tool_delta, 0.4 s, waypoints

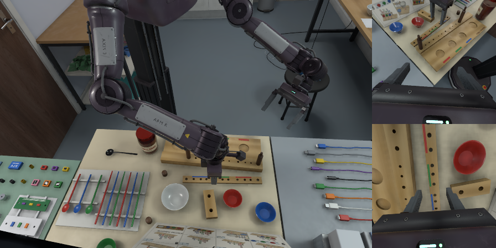R 38 777 390, 0 100 0, -5 0 -100, 55. L 292 674 567, -57 71 -41, -58 0 81, 110. Base. Camera 831, -7 77 63, 100 9 0

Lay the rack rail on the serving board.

R500501539500500500500 L500500500
